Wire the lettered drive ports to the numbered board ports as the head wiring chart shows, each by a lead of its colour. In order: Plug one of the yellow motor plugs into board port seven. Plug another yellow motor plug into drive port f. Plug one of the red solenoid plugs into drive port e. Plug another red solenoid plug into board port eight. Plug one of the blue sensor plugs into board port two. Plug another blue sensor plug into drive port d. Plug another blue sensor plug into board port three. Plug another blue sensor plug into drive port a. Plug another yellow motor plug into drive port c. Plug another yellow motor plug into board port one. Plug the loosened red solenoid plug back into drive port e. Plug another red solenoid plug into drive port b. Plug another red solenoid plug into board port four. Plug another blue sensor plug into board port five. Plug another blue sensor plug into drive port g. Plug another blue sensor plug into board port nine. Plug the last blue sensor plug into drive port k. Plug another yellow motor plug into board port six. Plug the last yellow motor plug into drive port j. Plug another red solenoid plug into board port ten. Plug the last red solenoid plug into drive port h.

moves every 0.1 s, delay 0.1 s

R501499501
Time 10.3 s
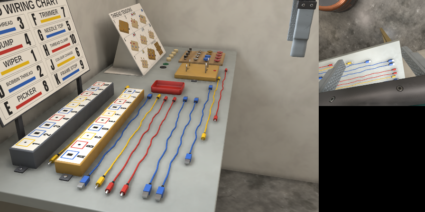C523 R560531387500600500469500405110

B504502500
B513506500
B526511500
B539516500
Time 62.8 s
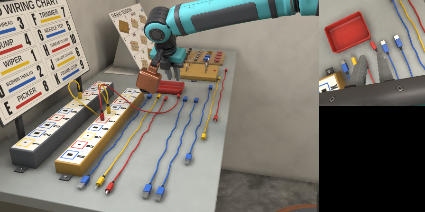C523 R516592516520587546592499462021

R510528517500479501500
R508528515500482500500
R507527512500485500500
R504525507
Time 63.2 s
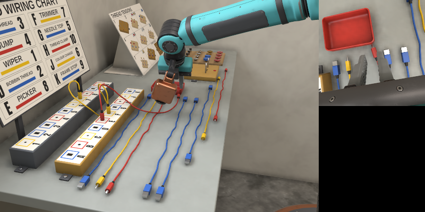C523 R518601521508587549599500484021

R503522504500495501500
R502517501
R501512500
R501507499
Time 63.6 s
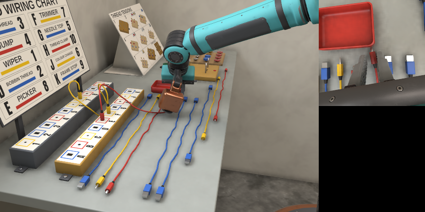C523 R519609523505587549599500490021

hold
hold
R501500499500500500479
hold
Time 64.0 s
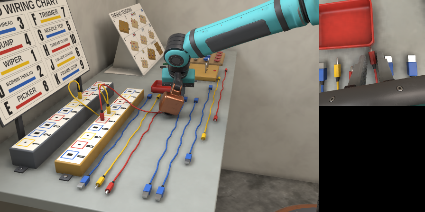C523 R519610523505587549599500490021

hold
hold
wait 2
R499489499
R497478499498502500500
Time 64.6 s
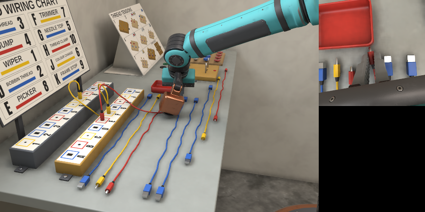C523 R519610523505587549599500490011

R489464496493507501500
R479458493486513502500
R465458490479520505500
R456461488474525507500
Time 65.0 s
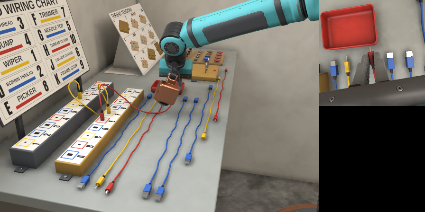C523 R515599521507591540598501481011

R450468486471528510500
R448473486470529513500
R448478486470529516500
R447482485471529519500
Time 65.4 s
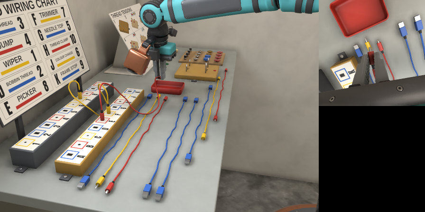C523 R498589517503600507587501450011

R447486485474529521500
R447490484476530523500
R446493484478530526500
R446495484480531528500
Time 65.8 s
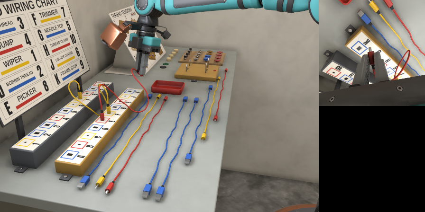C523 R480584513477595481565500424011

R445498484483531530500
R445500483486531530500
R444504483489531531500
R446507483491530530500
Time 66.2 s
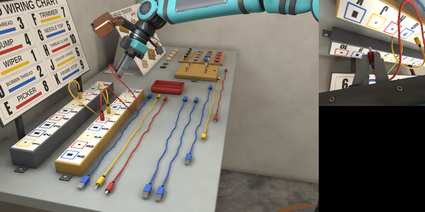C523 R461584508440577479534501406011

R451510485494528527500
R458512487497525523500
R468514490499519517500
R477515494500513511500
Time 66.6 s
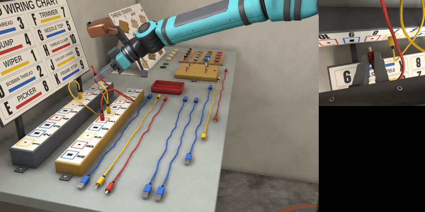C523 R446587504417556494507500400011

R488511497501508506500
hold
R499501499
hold
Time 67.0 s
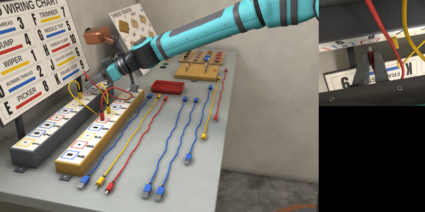C523 R440591502412547505495500400011

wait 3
R501499499
hold
hold
R500501498499500500500
R500504498
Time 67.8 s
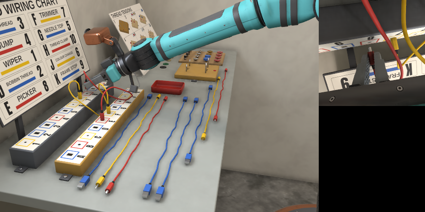C523 R440591502412548505495501400011

R500506498
R500506499
R501506499
R501506500
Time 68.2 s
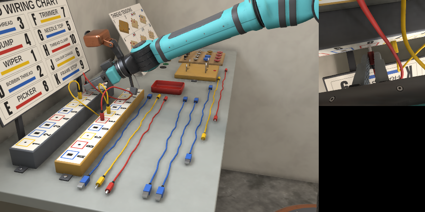C523 R439593502412548505495500400011

R501507499
R501509499
R501510499
R500511499
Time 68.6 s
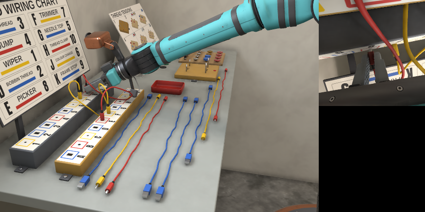C523 R439595502412546505495500400011

hold
hold
R501502499
R501498499
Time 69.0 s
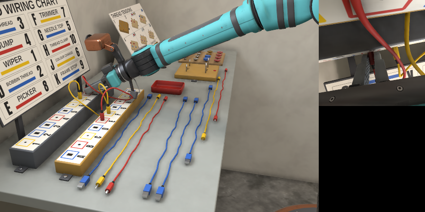C523 R439596502412546505495500400011

hold
R501497499
hold
hold
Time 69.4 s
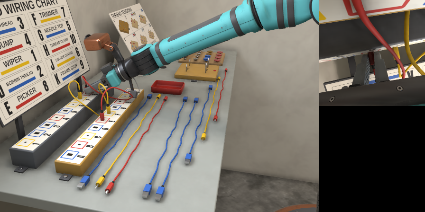C523 R439596502412548505495500400011

hold
R501497499500499501517
hold
hold
